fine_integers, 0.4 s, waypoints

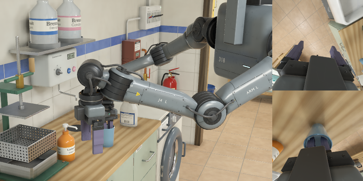R 327 -642 68, 0 0 -100, -99 -14 0, 23. L 639 62 339, 0 0 -100, 0 -100 0, 94. Base. Camera 960 1046 776, -41 -87 -26, -91 42 2
32656,-64190,6781,23756,-20550,19,2262,63855,6158,33895,31414,0,4,9400,0,0,0

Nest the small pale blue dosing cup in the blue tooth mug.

32651,-64239,6170,23756,-20553,21,4181,63856,6160,33901,31415,0,5,9400,-5,-3,0
